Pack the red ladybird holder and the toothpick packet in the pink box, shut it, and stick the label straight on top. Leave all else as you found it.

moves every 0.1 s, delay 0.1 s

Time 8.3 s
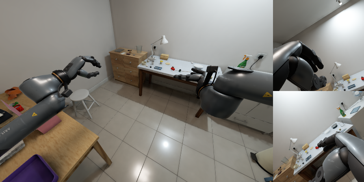C540 R560557345456525586589503545096t517487622i529606623m506607625r482607621e625531238 L450553351549555568483582445020t517471623i525436624m506434624r486432621e377580236

Lt499503501 B507500499
B514500500
B521500500
B528500500
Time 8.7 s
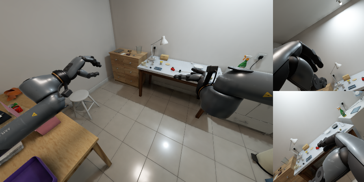C540 R560556346456525586589503545096t517487622i529606623m506607625r482607621e625531238 L450553351548555568483582446024t516474624i525433625m506433624r486432621e377580236

B535500500
B542500500
B548500500
B553500500
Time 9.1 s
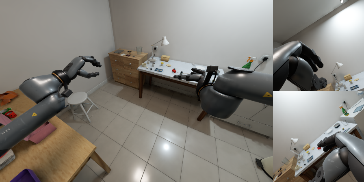C540 R560557346456525586589503545096t517487622i529606623m506607625r482607621e625531236 L450553351549555568483582446024t516474624i525433625m506433624r486432621e377580234

B558500500
B562500500
B565500500
B568500500
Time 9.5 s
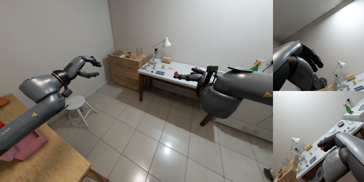C540 R560557345456525586589503545096t517487622i529606623m506607625r482607621e625531235 L450553351549555568483582445024t516474624i525433625m506433624r486432621e377580232

B570500500
B571500500
B571500500
B572500500
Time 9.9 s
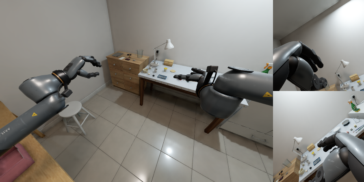C540 R560557345456525586589503545096t517487622i529606623m506607625r482607621e625531234 L450553351549555568483582445024t516474624i525433625m506433624r486432621e377580232

B571500500
B569500500
B566500500
B562500500
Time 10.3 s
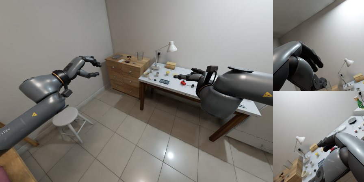C541 R560557345456525586589503545096t517487622i529606623m506607625r482607621e625531234 L450553351549555568483582445024t516474624i525433625m506433624r486432621e377580232

B558500500
B554500500
B549500500
B543500500
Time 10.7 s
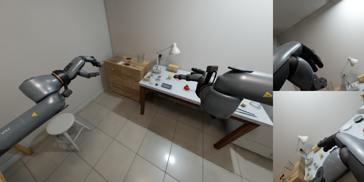C541 R560557345456525586589503545096t517487622i529606623m506607625r482607621e625531235 L450553351549555568483582445024t516474624i525433625m506433624r486432621e377580233

B537500500
B531500500
B524500500
B516500500
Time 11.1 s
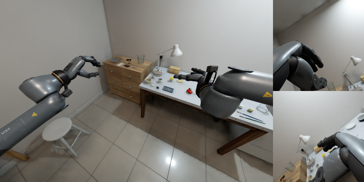C541 R560557345456526586589503545096t517487622i529606623m506607625r482607621e625531236 L450553351549555568483582445024t516474624i525433625m506433624r486432621e377580234

B509500500
B503500501
B501500504
B503500508
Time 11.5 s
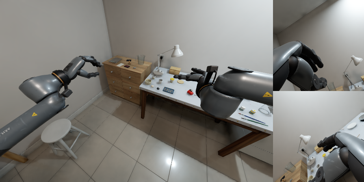C540 R560557345456525586589503545096t517487622i529606623m506607625r482607621e625531238 L450553351549555568483582445024t516474624i525433625m506433624r486432621e377580236

B506500513
B509500518
B511500522
R499500502 L499500501 B513500526
